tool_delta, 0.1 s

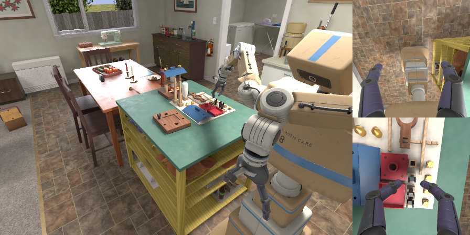R 305 658 1359, -14 97 21, 83 0 56, 40, tips 0 -29 146, 0 28 146. L 196 504 360, 0 100 0, -53 0 85, 126, tips 0 75 146, 0 -74 147. Base. Camera 768, -1 53 85, 100 2 0

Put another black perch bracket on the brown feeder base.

R500502504500501500501t500501499i500500499 L500500500 B500500500
